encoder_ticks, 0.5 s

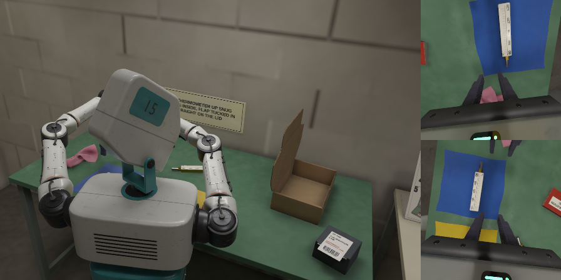R joints 107 -9 -95 46 -68 81 -18, 545 131 98, 8 26 -96, 96 -29 0, 39. L joints 110 30 -104 51 -80 98 -87, 605 318 99, 3 10 -99, -96 30 0, 41. Torso joints 215. Camera -712 -258 901, 88 7 -47, 11 -99 5
3268,1940,969,2567,1278,2973,1846,39,3301,2386,860,2632,1139,3165,1053,41,215

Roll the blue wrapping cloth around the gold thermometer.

3269,1954,967,2582,1277,2970,1855,39,3297,2370,862,2616,1139,3165,1045,41,215
